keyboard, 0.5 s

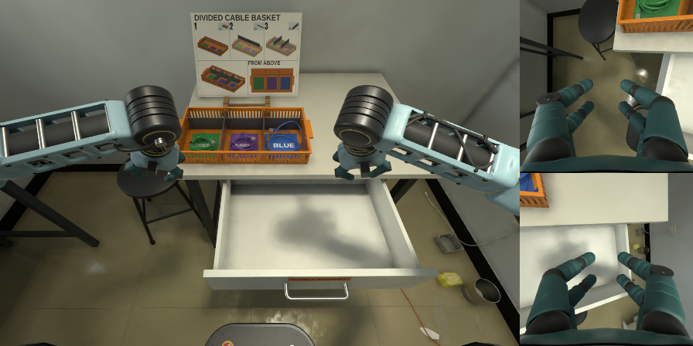R 232 405 334, 37 88 29, 93 -35 -11, 29, tips 18 -23 131, 19 23 131, -19 23 131, -19 -23 131. L -236 404 330, -38 88 29, 93 36 11, 36, tips 19 26 131, 19 -26 131, -19 -26 131, -19 26 131. Base. Head 0 52. Camera 1324, 0 79 62, 100 0 0

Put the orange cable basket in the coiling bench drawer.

R> a1 L> a1 B 83 28 0.0
